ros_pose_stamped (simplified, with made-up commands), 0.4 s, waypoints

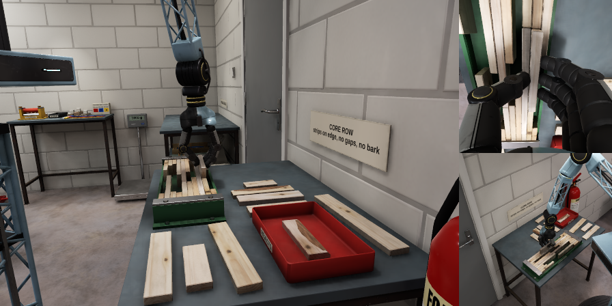R 499 377 96, 3 7 -100, 89 44 5, 10, tips 0 -20 175, 30 14 177, 0 14 178, -30 13 178. Camera 855 -524 336, -27 94 -22, 96 27 -3
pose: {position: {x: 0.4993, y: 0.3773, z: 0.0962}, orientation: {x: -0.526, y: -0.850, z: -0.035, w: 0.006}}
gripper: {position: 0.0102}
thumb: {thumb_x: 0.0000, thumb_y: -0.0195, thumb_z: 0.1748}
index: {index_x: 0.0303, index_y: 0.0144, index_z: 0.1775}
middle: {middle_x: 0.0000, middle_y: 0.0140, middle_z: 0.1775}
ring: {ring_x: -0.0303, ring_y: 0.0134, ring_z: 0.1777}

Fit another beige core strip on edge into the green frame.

pose: {position: {x: 0.4988, y: 0.3792, z: 0.0762}, orientation: {x: -0.522, y: -0.852, z: -0.027, w: -0.008}}
gripper: {position: 0.0000}
thumb: {thumb_x: 0.0000, thumb_y: -0.0082, thumb_z: 0.1704}
index: {index_x: 0.0303, index_y: 0.0082, index_z: 0.1755}
middle: {middle_x: 0.0000, middle_y: 0.0082, middle_z: 0.1755}
ring: {ring_x: -0.0303, ring_y: 0.0073, ring_z: 0.1752}
